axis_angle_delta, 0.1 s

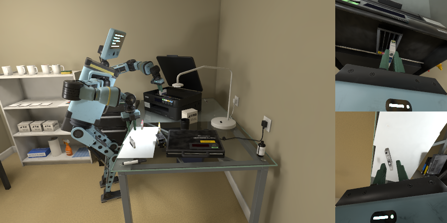R 199 -511 116, 0 0 -100, 99 11 0, 29. L 591 -16 227, 28 14 -95, -40 92 1, 12. Base. Camera 19 -1606 621, 35 87 -34, 92 -38 -3

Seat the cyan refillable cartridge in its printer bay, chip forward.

right position: -1.5 -1.5 -1.5; rotation: -0.93 0.37 -0.01 0.5
left position: 0.0 0.0 0.0; gripper: 0.0
base: 0.0 0.0 0.0
